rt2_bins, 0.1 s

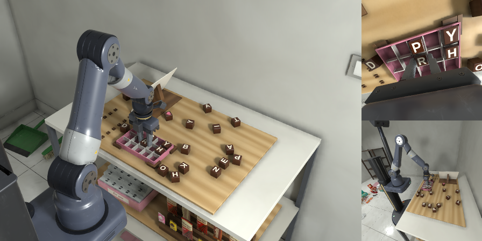R 450 71 47, 0 0 -100, -2 -100 0, 33. Base. Camera -393 -717 1085, 62 46 -63, 59 -81 0

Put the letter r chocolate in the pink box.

0 128 128 128 128 128 128 152 128 128 128
